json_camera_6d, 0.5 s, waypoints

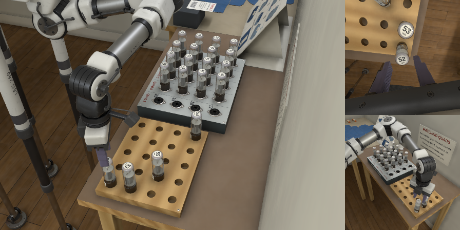R -168 97 943, 2 73 69, 4 68 -73, 42. Base. Camera 861, -1 -72 -69
{"arm": {"position": [-0.168, 0.097, 0.943], "rotation": [0.999, -0.046, 0.013, 0.041, 0.684, -0.728], "gripper": 0.042}, "base": [0.000, 0.000, 0.000]}

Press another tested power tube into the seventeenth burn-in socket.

{"arm": {"position": [-0.167, 0.119, 0.966], "rotation": [0.999, -0.044, 0.013, 0.040, 0.683, -0.729], "gripper": 0.042}, "base": [0.000, 0.000, 0.000]}
